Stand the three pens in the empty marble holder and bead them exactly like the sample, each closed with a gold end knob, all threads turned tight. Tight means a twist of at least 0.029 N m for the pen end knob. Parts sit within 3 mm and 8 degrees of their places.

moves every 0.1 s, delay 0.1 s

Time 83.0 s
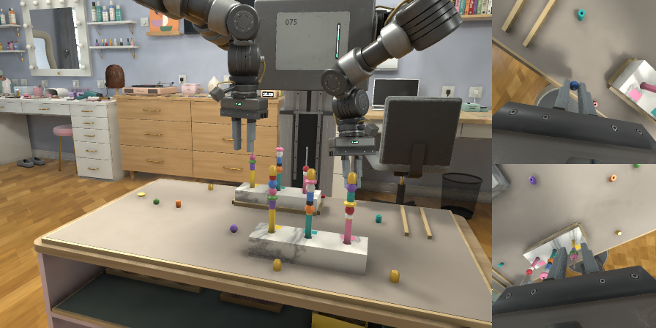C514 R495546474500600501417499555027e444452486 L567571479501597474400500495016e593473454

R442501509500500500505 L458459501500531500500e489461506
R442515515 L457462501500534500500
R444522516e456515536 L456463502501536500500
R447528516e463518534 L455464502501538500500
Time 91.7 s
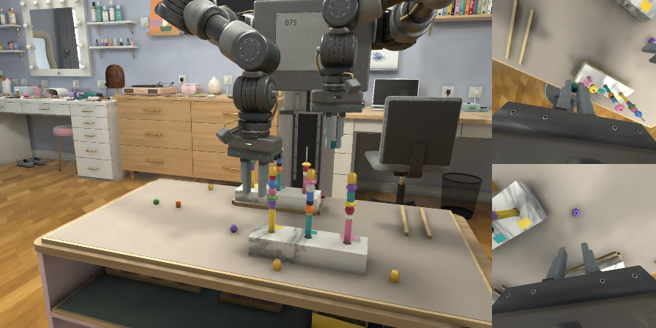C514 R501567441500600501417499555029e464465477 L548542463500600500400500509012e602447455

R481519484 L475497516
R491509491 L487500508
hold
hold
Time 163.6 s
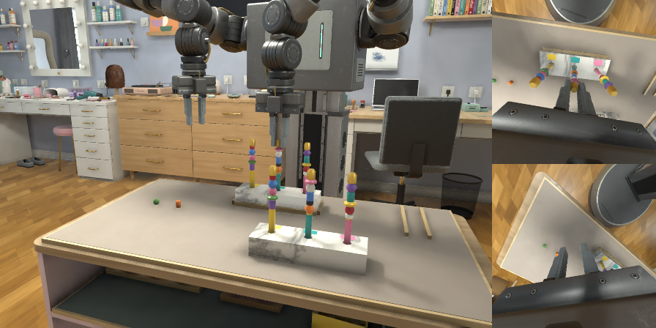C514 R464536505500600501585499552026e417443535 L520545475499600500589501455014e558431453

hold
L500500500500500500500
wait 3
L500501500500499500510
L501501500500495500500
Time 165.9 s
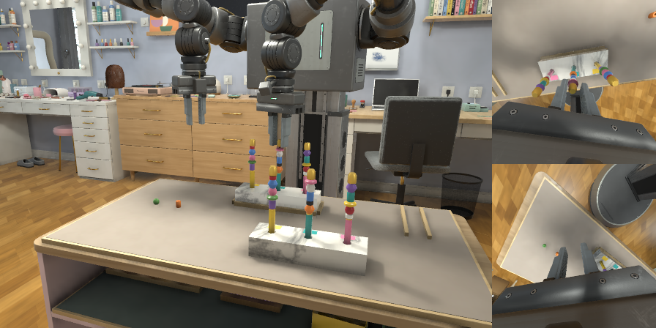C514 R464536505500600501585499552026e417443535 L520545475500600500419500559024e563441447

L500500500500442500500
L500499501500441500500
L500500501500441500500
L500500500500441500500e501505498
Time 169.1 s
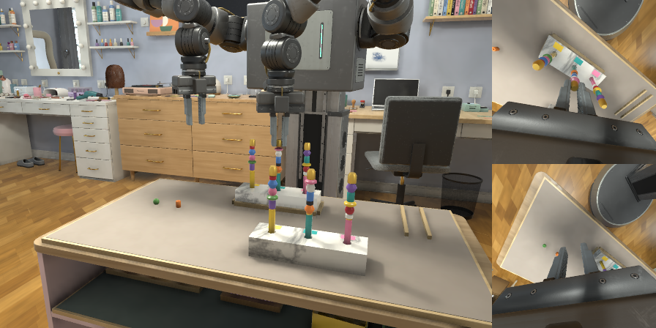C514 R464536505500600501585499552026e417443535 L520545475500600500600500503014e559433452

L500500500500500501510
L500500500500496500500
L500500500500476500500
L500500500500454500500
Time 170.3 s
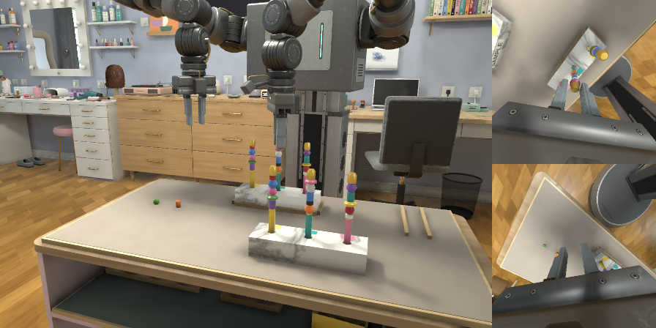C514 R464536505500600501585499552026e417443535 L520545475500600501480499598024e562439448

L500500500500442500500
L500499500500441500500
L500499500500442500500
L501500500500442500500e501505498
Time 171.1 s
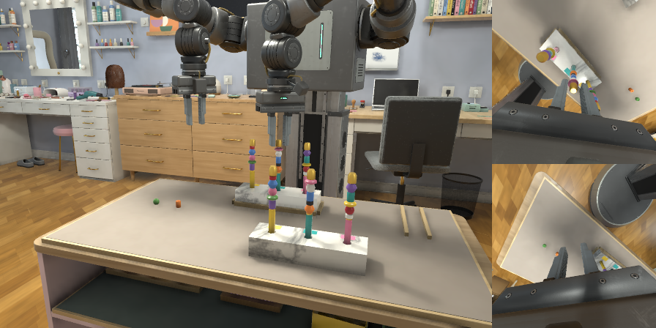C514 R464536505500600501585499552026e417443535 L520545475499600500407499464024e564444445

L500500500500442500500e501505498
L500500500500446500486
L500500500500466500500
L500500500500491500500
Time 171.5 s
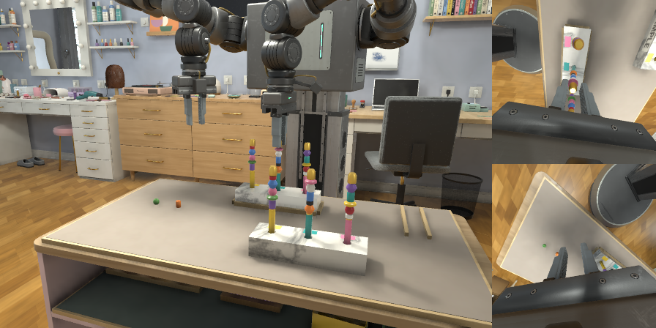C514 R464536505500600501585499552026e417443535 L520545475500600500460500408016e564446445

L500500500500522500500
L500500500500546500500e499493502
L500500500500557500500
L500500500500558500500
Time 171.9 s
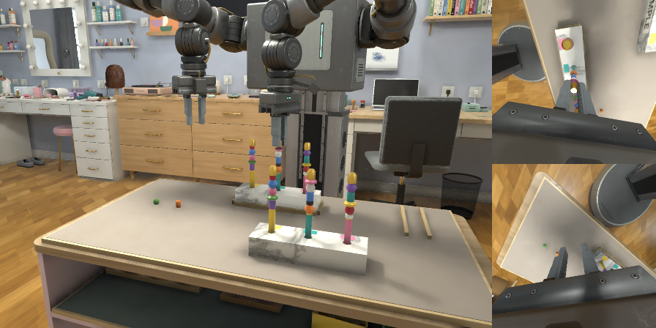C514 R464536505500600501585499552026e417443535 L520545475500600500427500431014e564446445

L500500500500558500500e499491503
L500500500500558500500
L500500500499559500500
L500500500500559500500
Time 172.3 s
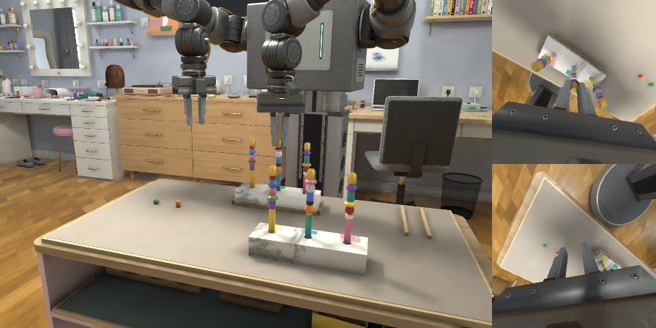C514 R464536505500600501585499552026e417443535 L520545475500600500401500510014e563443446

L500500500500558500500e498493503
L500500500500558500500
L500500500499558500500
L500500500500558500500e498493504
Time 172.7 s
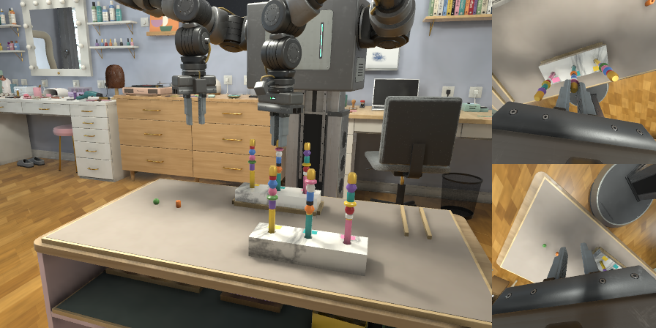C514 R464536505500600501585499552026e417443535 L520545475500600500444500583014e562440447

L501500500500558500500
L501500500500558500500
L500500500500558500500e496493505
L500500500500558500500
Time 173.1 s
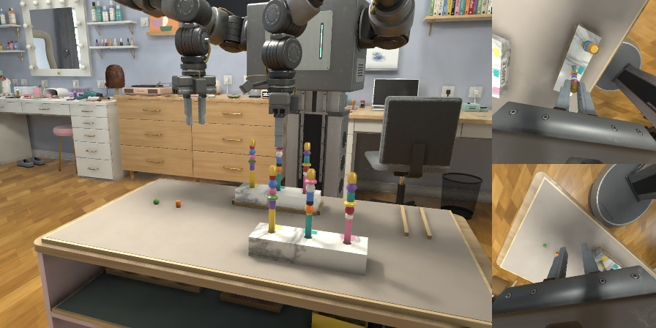C514 R464536505500600501585499552026e417443535 L520545475500600500526500597014e562438449

L500500500500558500500
L500500500500558500500
L500500499499558500500e496492506
L500500499500554500500
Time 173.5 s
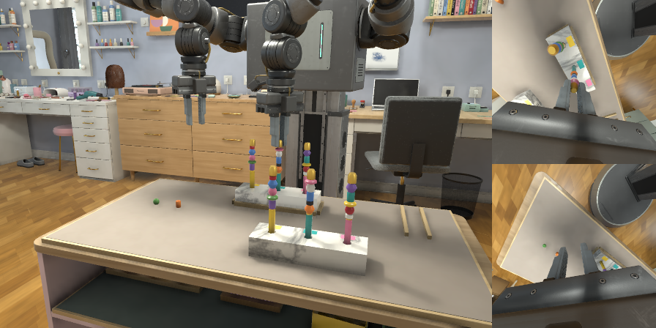C514 R464536505500600501585499552026e417443535 L520545475500600500590500543014e560435450

L500500500500534500500
L500500500500513500500
hold
hold
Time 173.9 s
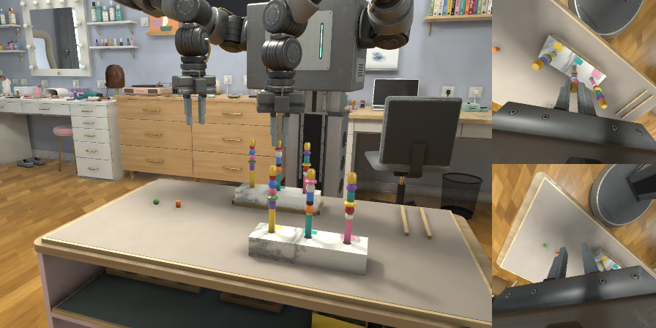C514 R464536505500600501585499552026e417443535 L520545475500600500600500502014e559433452

L500500500500499500510
L500500500500495500500
L500500500500476500500
L500500500500454500500e501503498
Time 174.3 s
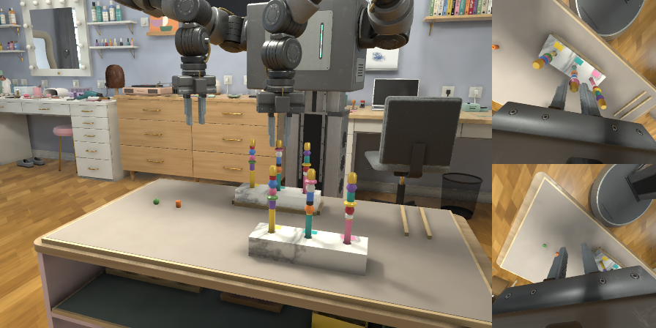C514 R464536505500600501585499552026e417443535 L520545475500600500600500509024e560433452

L500500500500443500500
L500500500500442500500
L500500501500442500500
L501500500500442500500e502505497
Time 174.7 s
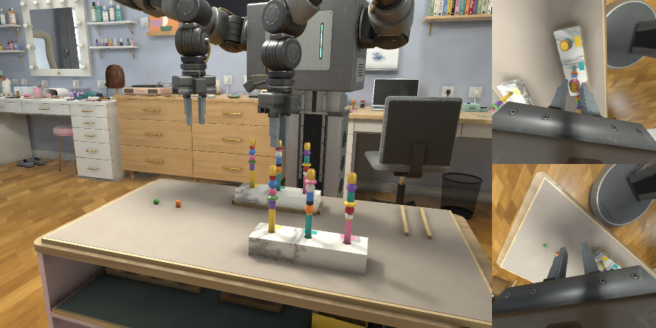C514 R464536505500600501585499552026e417443535 L520545475500600500561500579024e561436450

L500499500500442500500
L500499500500441500500
L500500500500441500500
L501500500500442500500e501505498
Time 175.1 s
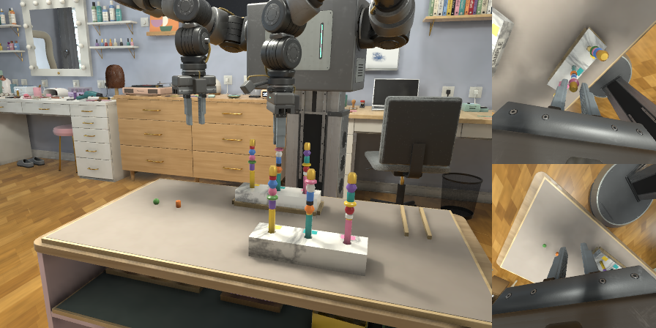C514 R464536505500600501585499552026e417443535 L520545475500600500479500598024e562438448

L500500500500442500500
L500500501499442500500
L500500501500442500500
L500500500500443500500e502505497
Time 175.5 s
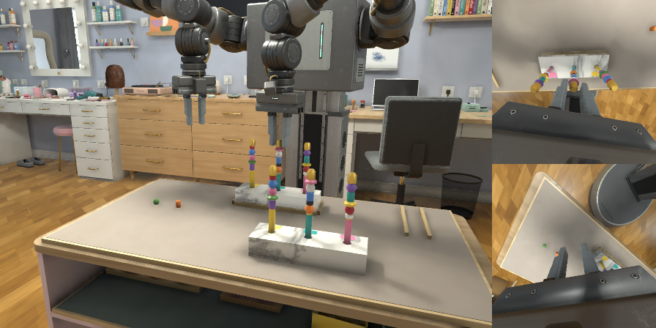C514 R464536505500600501585499552026e417443535 L520545475500600500412500548024e563441447

L501500499500442500500
L500500500500441500500
L500500501500442500500e501505498
L500500500500442500500
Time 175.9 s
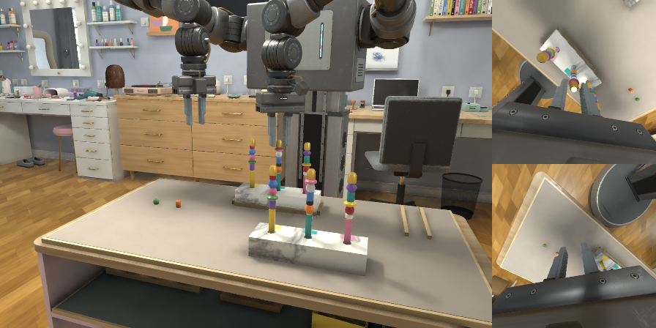C514 R464536505500600501585499552026e417443535 L520545475500600500407500464024e564444445

L500499500500442500500
L500500500500446500486e501505498
L500500500500466500500
L500500500500491500500
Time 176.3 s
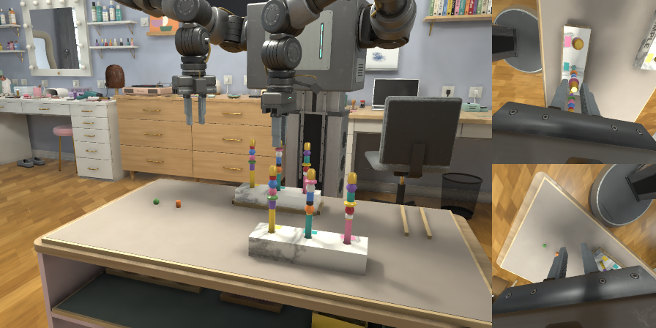C514 R464536505500600501585499552026e417443535 L520545475500600500460500408023e564447444

L500500501500522500500
L500500500500546500500
L500500500500557500500e498493503
L500500500500558500500
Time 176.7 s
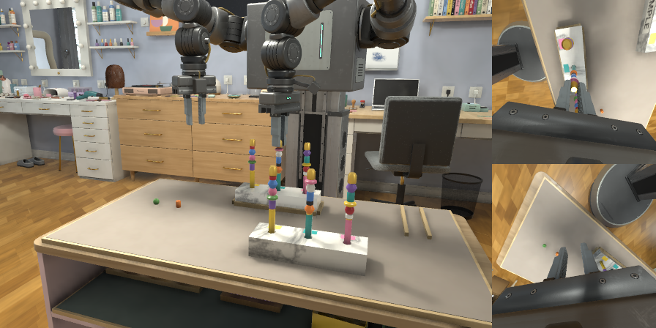C514 R464536505500600501585499552026e417443535 L520545475500600500427500432014e564446445

L501500500500558500500
L500500500500559500500e498492503
L500500500500558500500
L500500500500558500500
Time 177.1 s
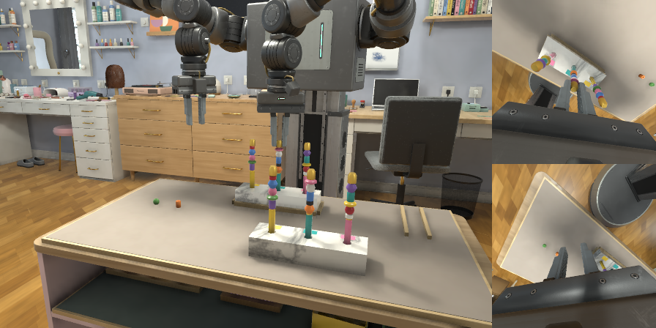C514 R464536505500600501585499552026e417443535 L520545475500600500401500511014e563443446

L500500500499558500500
L500500500500558500500e497491505
L500500500500559500500
L500500500500558500500
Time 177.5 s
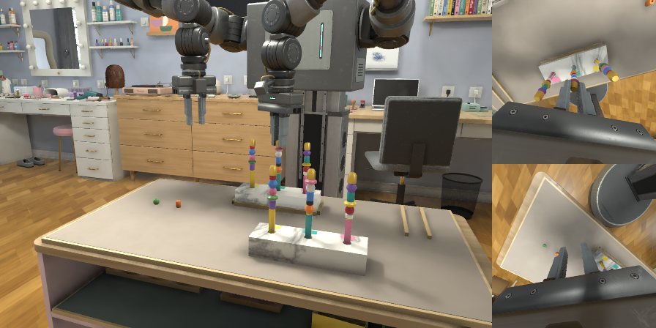C514 R464536505500600501585499552026e417443535 L520545475500600500444500583014e562440447

L500500500499558500500
L500500500500558500500e496493505
L501500500500558500500
L500500500500559500500
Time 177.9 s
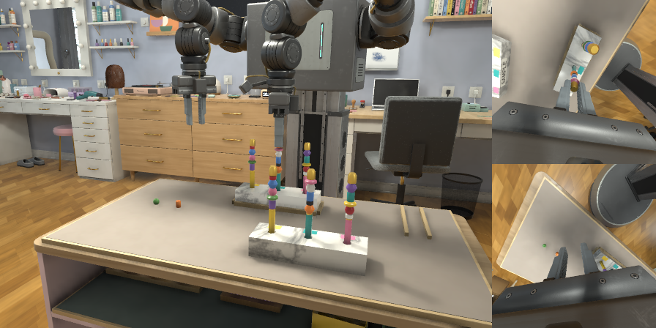C514 R464536505500600501585499552026e417443535 L520545475500600500526500597014e561437449

L500500500500559500500e497493505
L500500499500558500500
L500500500499558500500
L500500500500555500500
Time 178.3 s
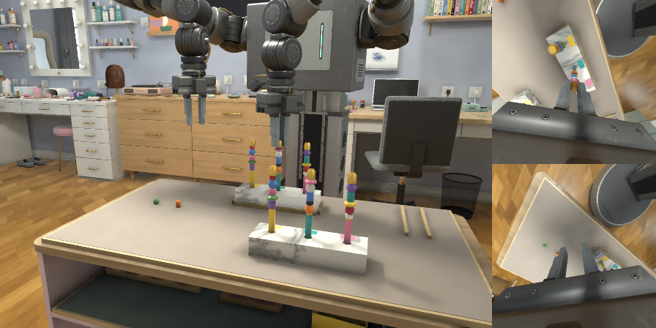C514 R464536505500600501585499552026e417443535 L520545475500600500590500543014e560435451

L500500500500534500500
L500500500500513500500
hold
hold
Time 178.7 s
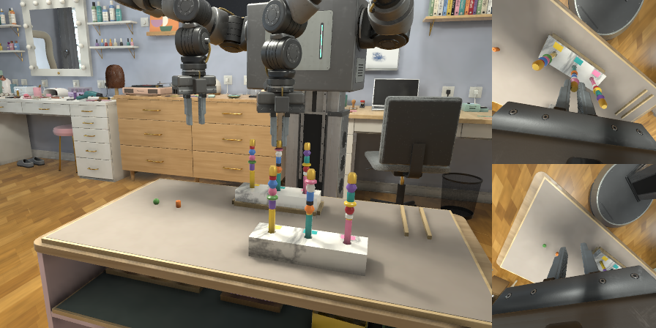C514 R464536505500600501585499552026e417443535 L520545475500600500600500502014e560434452

L500500500500499500510
L500500500500495500500e499498501
L500500500500476500500
L500500500500455500500
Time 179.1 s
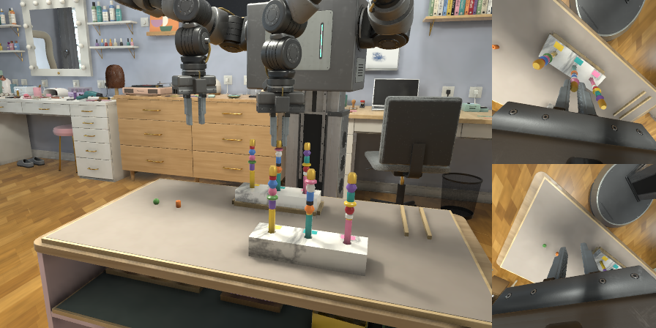C514 R464536505500600501585499552026e417443535 L520545475500600500600500510022e559433452

L500500500500444500500e503505496
L501500500500442501500
L501500500500442500500
L500500500500442500500e502506496
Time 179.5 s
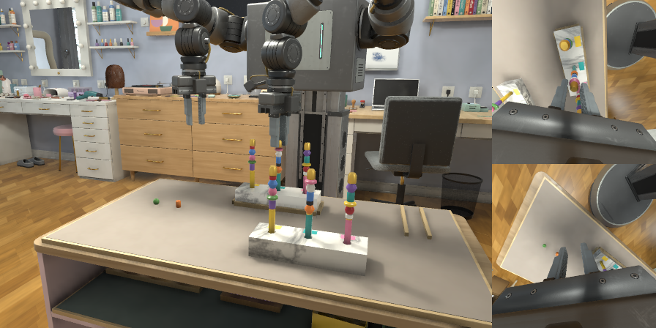C514 R464536505500600501585499552026e417443535 L520545475500600500561500579024e561435450

L499499500500442500500
L500500500500442500500
L500500500500442500500e502506497
L500500500500442500500
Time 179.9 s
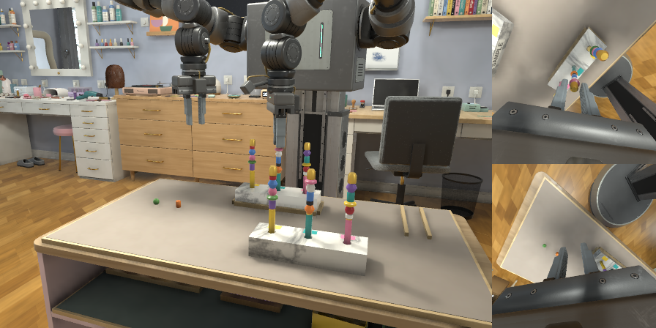C514 R464536505500600501585499552026e417443535 L520545475500600500480500598024e562439448

L500499501500441500500
L500500501500442500500e502505497
L501500500500442500500
L500500500500442500500
